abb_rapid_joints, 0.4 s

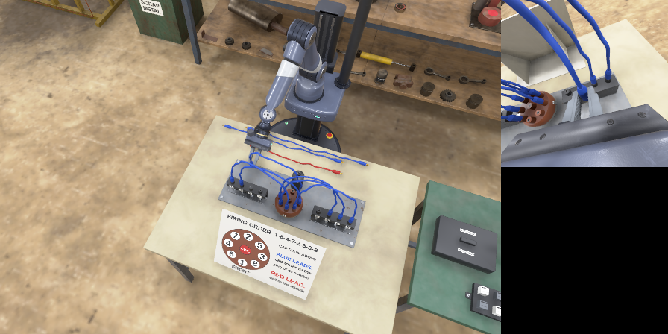R joints 12 33 96 67 7 -73, 631 -97 211, 74 -4 -67, -6 -100 0, 15. Torso joints 539. Base. Camera 1329 211 1529, -45 -20 -87, -37 93 -3
MoveAbsJ [12.3,32.9,96.3,67.3,7.3,-73.1], vmax, fine, tool0;
g_MoveTo 15.5;
Set_torso [539.2];
Set_base [0.0,0.0,0.0];

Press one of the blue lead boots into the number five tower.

MoveAbsJ [2.0,41.6,91.1,72.7,-14.9,-61.6], vmax, fine, tool0;
g_MoveTo 0.3;
Set_base [0.1,0.2,0.0];
